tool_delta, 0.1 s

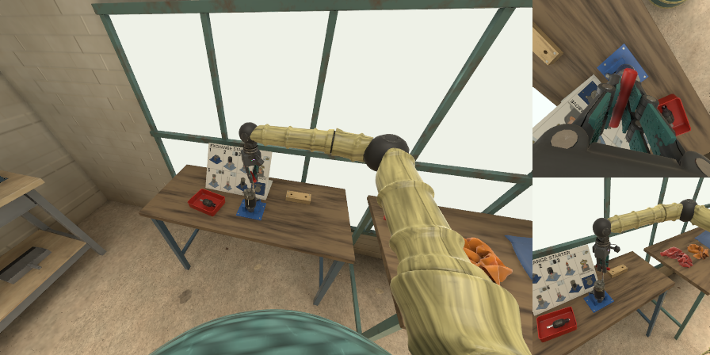R -67 560 671, 1 100 -1, -94 0 -35, 14. Camera 828, 0 64 77, 100 0 0

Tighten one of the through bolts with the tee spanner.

R500501501500499550486
